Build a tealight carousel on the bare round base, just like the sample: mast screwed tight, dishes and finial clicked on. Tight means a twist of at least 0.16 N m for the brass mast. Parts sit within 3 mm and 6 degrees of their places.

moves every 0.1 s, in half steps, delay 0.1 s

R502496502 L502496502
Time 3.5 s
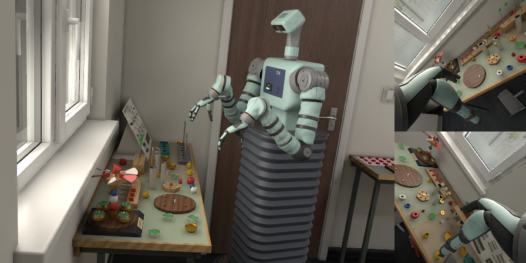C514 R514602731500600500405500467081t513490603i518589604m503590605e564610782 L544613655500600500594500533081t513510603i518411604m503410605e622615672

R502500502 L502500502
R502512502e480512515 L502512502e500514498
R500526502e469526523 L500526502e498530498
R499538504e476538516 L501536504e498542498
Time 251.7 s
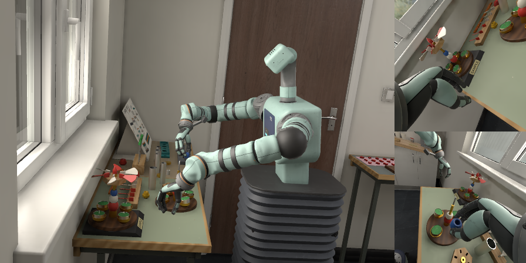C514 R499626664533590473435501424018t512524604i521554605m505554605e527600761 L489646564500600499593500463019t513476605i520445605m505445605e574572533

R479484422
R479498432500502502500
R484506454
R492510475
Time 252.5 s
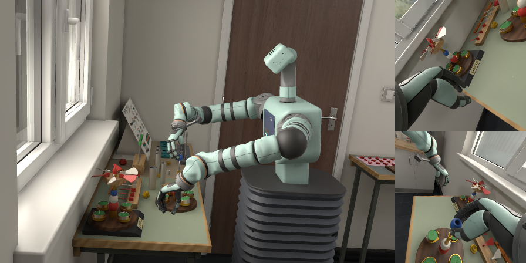C514 R493623642532591473435501424018t512524604i521554605m505554605e517599741 L489646564500600500593500463019t513476605i520445605m505445605e574572533

hold
R503498504
R503500506
R503504504
R502506502
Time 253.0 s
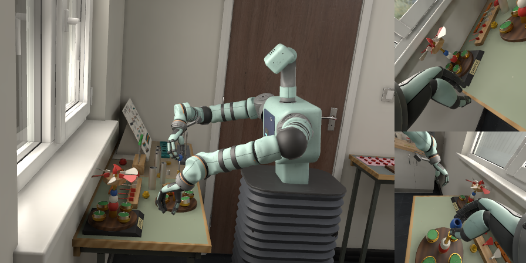C514 R493624643532591473435500424018t512524604i521554605m505554605e518599741 L489646564500600500593500463019t513476605i520445605m505445605e574572533

R502506502
R503506504
R503506504
R502504502
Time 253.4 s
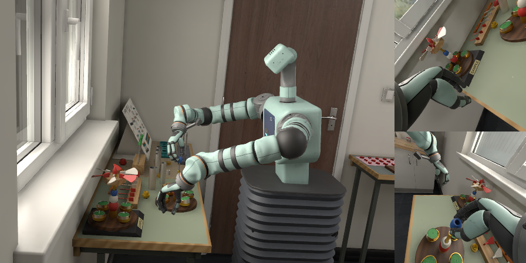C514 R493626643532591473434500424018t512524604i521554605m505554605e518600741 L489646564500600500593500463019t513476605i520445605m505445605e574572532

R502502502
Rt503512497i498492498m500494498
hold
hold
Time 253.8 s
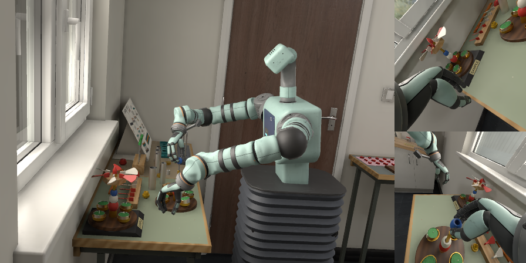C514 R493627643532591473435500424018t513524604i520554605m505554605e518601741 L489646564500600500593500463019t513476605i520445605m505445605e574572532

R502508502
R502522502
R502528502
R502526502t500512497m501496498
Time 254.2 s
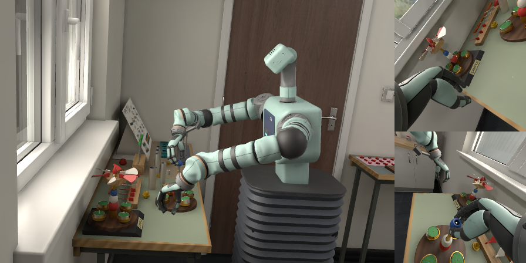C514 R493629643532591473435500424018t514523604i520554606m505553605e519603741 L489646564500600500593500463019t513476605i520445605m505445605e574572533

R502526502
R502530502
R502542502
R502550502
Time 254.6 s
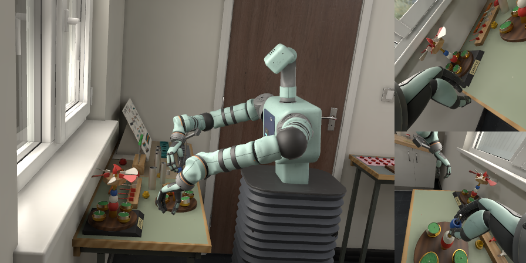C514 R493636643532591473435500424018t513523604i520554605m506554605e520607741 L489646564500600500593500463019t513476605i520445605m505445605e574572533

R502544502
R502534502t501510498i499495499m500497499
R503516504t500503500i500498500m500499500
R503502504t500499500i500501500m500501500
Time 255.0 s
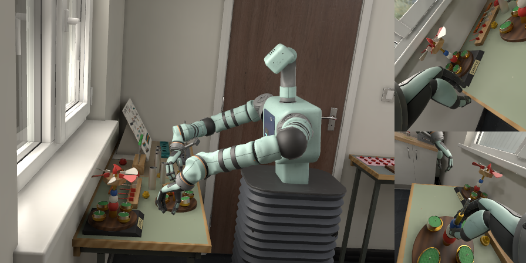C514 R493647643532591473435500424019t513523605i520554606m506554605e523613740 L489646564500600500593500463019t513476605i520445605m505445605e574572533

Rt500499500i500501500m500501500
Rt500498500i500502500m500502500
Rt500498500i500502500m500503500
Rt500494499i500507499m500506500
Rm500506500
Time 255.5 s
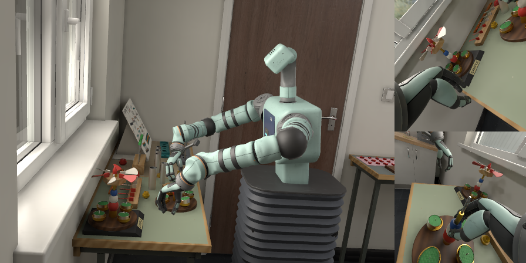C514 R493647643532591473434500424024t512520605i520557606m506557605e523613741 L489646564500600500593500463019t513476605i520445605m505445605e574572533

Rt500497500
Ri500502500
R500494502
R497482507
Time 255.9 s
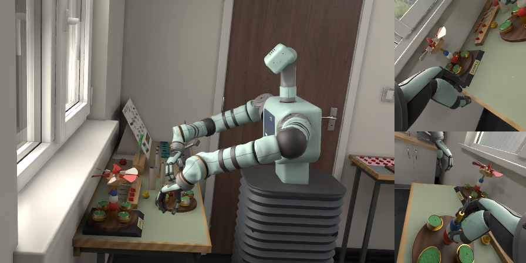C514 R493647643532591473434500424034t512516605i520563605m506562605e523613741 L489646564500600500593500463019t513476605i520445605m505445605e574572533

R492468511
R488460514
R490454514500502502500t500498500i500502500m499503500
R494436513505512505500t500492500i500508500m499508500
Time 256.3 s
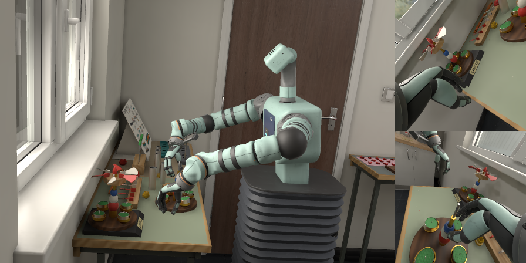C514 R490640645532591473434500425034t512516605i520563605m506562605e522610742 L489646564500600500593500463019t513476605i520445605m505445605e574572533

R499422508508520509500t500490500i500509500m500510500
R517424491512526510500i500507500
R536438472514530512500e476448465
R542466457516532512500e477462443
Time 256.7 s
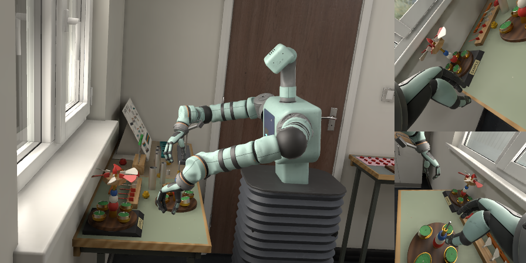C514 R492626644521595475423500437052t512507605i520572605m506572605e518598743 L489646564500600500593500463019t513476605i520445605m505445605e574572533

R540494449516532512500
R533522454516532512500
R525548464518532509500
R518566473517532507500
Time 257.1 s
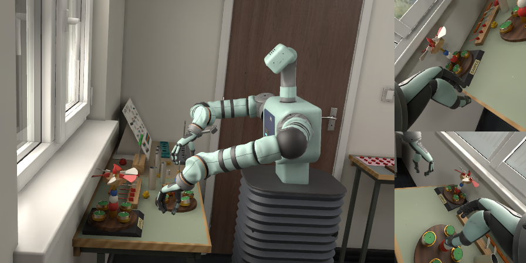C514 R499627634507598484409500458054t512506605i520572605m506573605e514592728 L489646564500600500593500463019t513476605i520445605m505445605e574572533

R513576482517530505500
R511580490517528505500
R507578495515524504500
R504560497509514503500
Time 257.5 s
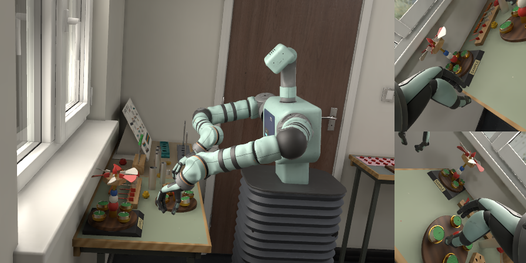C514 R501643631501600495403500477054t512506605i520572605m506573605e515596713 L489646564500600500593500463019t513476605i520445605m505445605e574572533

R502538502504506501500
R503518504
hold
hold
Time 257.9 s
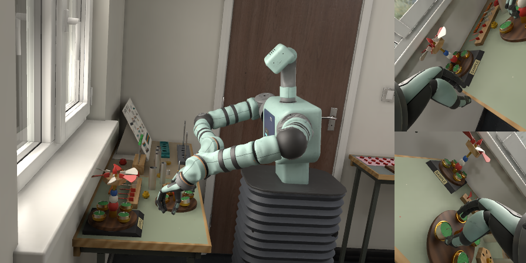C514 R501653630500600500401500484054t512506605i520572605m506573605e517601709 L489646564500600500593500463019t513476605i520445605m505445605e574572533

hold
R502508502
R502520502
R502526502
R502528502
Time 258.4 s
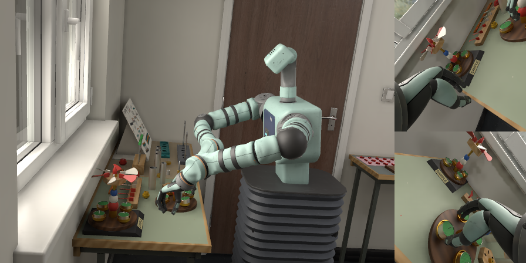C514 R501656630500600500401500483054t512506605i520572605m506573605e518603709 L489646564500600500593500463019t513476605i520445605m505445605e574572533

R502526502498502502500
R502520502
R502510502500500500500
hold
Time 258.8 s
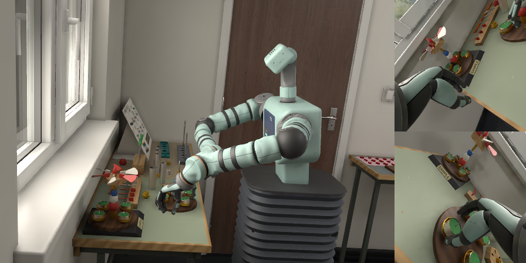C514 R501661630499600500401499484054t512506605i520572605m506573605e519606708 L489646564500600500593500463019t513476605i520445605m505445605e574572533

hold
Rt500502500i500497500m500497501
Rt500505500i500495500m500495500
Ri500495500
Rt500504500i500495500m500495500
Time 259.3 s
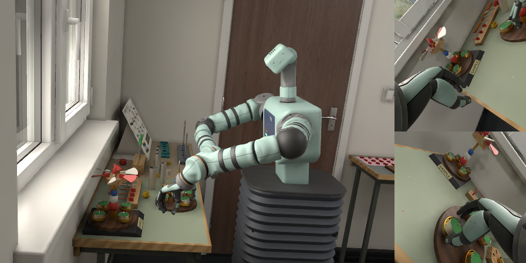C514 R501663630500600500401500484048t512509605i520569605m506569605e519606708 L489646564500600500593500463019t513476605i520445605m505445605e574572533

Rt500504500
Rt500502500i500499500m500499500
Rt501507499i500497499m500497499
Rt500500499i500499500m500499500
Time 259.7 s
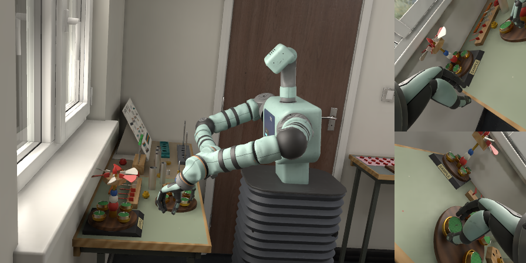C514 R501663630500600500401500484041t513512605i520565605m506566605e519606708 L489646564500600500593500463019t513476605i520445605m505445605e574572533

Rt500504500i500498500m500497500
Rt500499500i500501500m500501500
Ri500501500m500501500
Rt500499500
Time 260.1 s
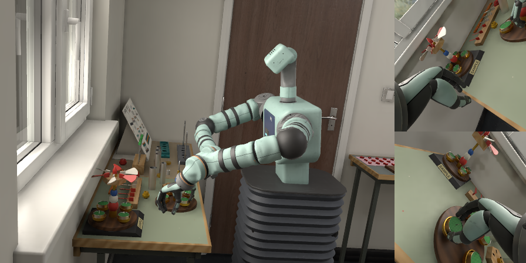C514 R501663630500600500401500484037t513514604i520564605m506564605e519606708 L489646564500600500593500463019t513476605i520445605m505445605e574572533

hold
hold
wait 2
Rt500495500i500506500m500506500
hold
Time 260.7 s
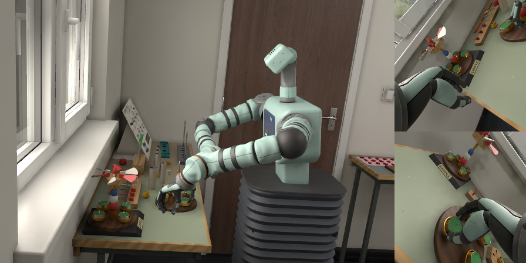C514 R501663630500600500401500484039t513513604i520565605m506565605e519606708 L489646564500600500593500463019t513476605i520445605m505445605e574572533

hold
hold
hold
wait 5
R502488502
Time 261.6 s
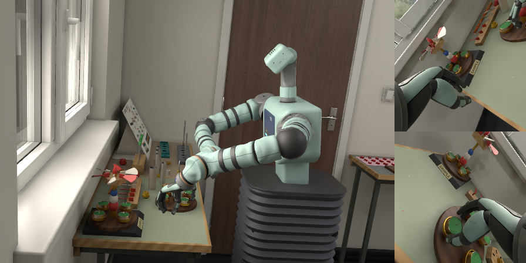C514 R501663630500600500401500484050t512508604i520571605m506571605e519606708 L489646564500600500593500463019t513476605i520445605m505445605e574572533

R502474502
R502458502t500506500i500494500m500495500
R502444502m500490500e488468502
R499428504500498500500t500506500m500495500e485456505
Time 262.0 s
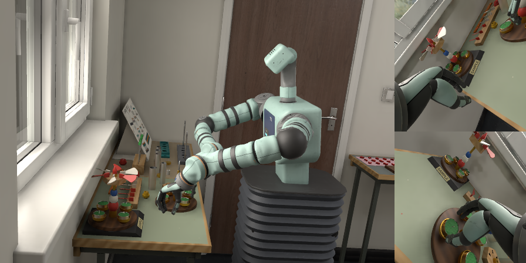C514 R501658630500600500401500484048t513509604i520569605m506570605e518604709 L489646564500600500593500463019t513476605i520445605m505445605e574572533

R495410509500496500500t500504500i500495500m500495500
R494400513500496500500t500504500i500495500m500497500
R489398518500494500500t501500500i500500501m499500500
R481406531500494500500t500505500i500499500m500498500
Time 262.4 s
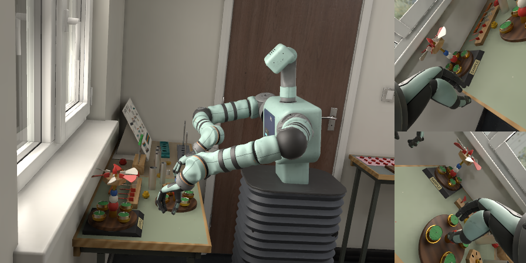C514 R500639631499600499402499482034t513516604i520562605m506562605e515593711 L489646564500600500593500463019t513476605i520445605m505445605e574572533

R473420545500494500500t500501500i500499500m500499500
R467448560502494500500t500503500i500497500
R466482576502494500500t500506499i499495500m500497500
R469516584500494498500t499500500i500499500m500500501
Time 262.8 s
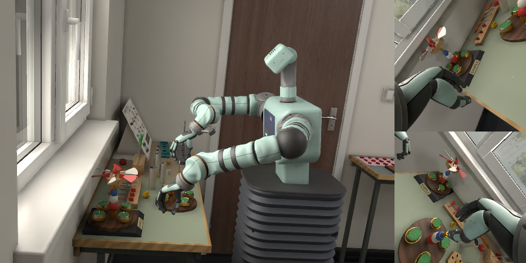C514 R495623639499600499403499477031t513518604i520561605m505561605e512584722 L489646564500600500593500463019t513476605i520445605m505445605e574572533

R473540585500494500500t500499500i500501500
R481556582500494500500m500501500
R488566575500494500500
R491572572500494500500t500499500
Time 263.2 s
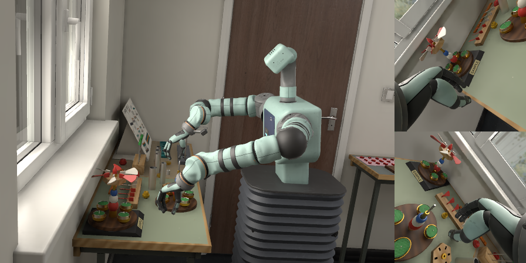C514 R487631659500600499404500472029t513519604i520560605m506561606e516591741 L489646564500600500593500463019t513476605i520445605m505445605e574572533

R495576570502496500500
R500576561502496500500
R502572548500496500500
R501560534
